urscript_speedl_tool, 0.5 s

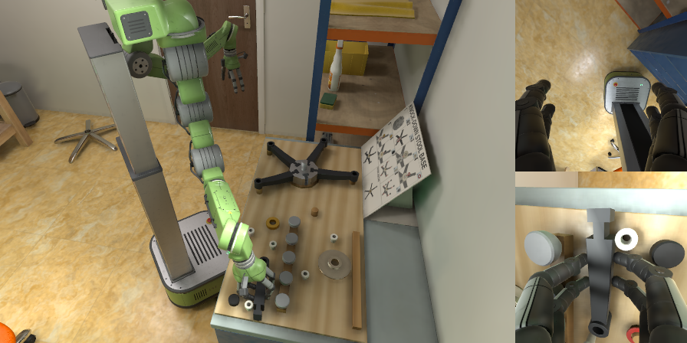R -13 952 467, 25 96 -11, -96 26 8, 29, tips 18 -22 147, 18 23 147, -18 22 146, -18 -22 147. L -142 827 1489, 0 100 0, 48 0 -88, 126, tips 18 74 147, 18 -74 147, -18 -74 147, -18 74 147. Base. Camera 991, -1 70 72, 100 2 0

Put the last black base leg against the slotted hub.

speedl(in_tool([0.001, 0.000, -0.002, 0.00, 0.00, 0.00]), a=5) # right
rq_move(235) # right
set_thumb([0.000, 0.051, -0.033]) # right
set_index([0.000, -0.077, -0.054]) # right
set_middle([0.000, -0.075, -0.050]) # right
set_ring([0.000, 0.075, -0.051]) # right
speedl(in_tool([0.000, 0.000, 0.000, 0.00, 0.00, 0.00]), a=5) # left
rq_move(0) # left
set_thumb([0.000, 0.000, 0.000]) # left
set_index([0.000, 0.000, 0.000]) # left
set_middle([0.000, 0.000, 0.000]) # left
set_ring([0.000, 0.000, 0.000]) # left
set_base([0.000, 0.000, 0.000])
